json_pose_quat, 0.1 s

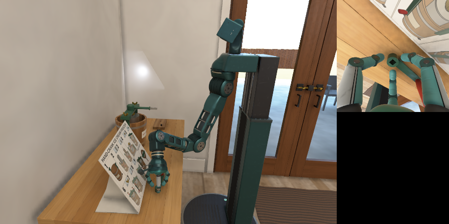R 395 294 30, 0 0 -100, 18 -98 0, 46, tips 0 -32 152, 27 15 152, -27 16 152. Base. Camera 294 1113 710, 6 -94 -33, -100 -7 1
{"arm": {"position": [0.395, 0.294, 0.030], "rotation": [0.001, 0.996, 0.091, -0.001], "gripper": 0.046, "thumb": [0.000, -0.032, 0.152], "index": [0.027, 0.015, 0.152], "middle": [-0.027, 0.016, 0.152]}, "base": [0.000, 0.000, 0.000]}

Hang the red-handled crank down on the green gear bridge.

{"arm": {"position": [0.395, 0.295, 0.026], "rotation": [0.000, 0.996, 0.091, -0.001], "thumb": [0.000, -0.031, 0.152], "index": [0.027, 0.016, 0.152]}}
